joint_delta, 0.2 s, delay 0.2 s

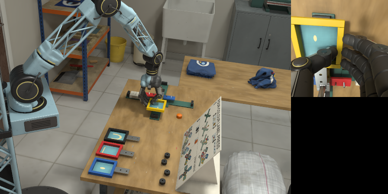R joints 2 40 13 104 -14 37 -127, 719 88 80, 1 -1 -100, -84 55 -1, 6, tips 0 -16 175, 30 14 178, 0 13 178, -30 13 178. Torso joints 544. Base. Camera -27 -1409 1117, 37 77 -52, 92 -39 7

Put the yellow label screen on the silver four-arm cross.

R504511502495501500496494t500529485i500483493m500484493r500484493 B500500500
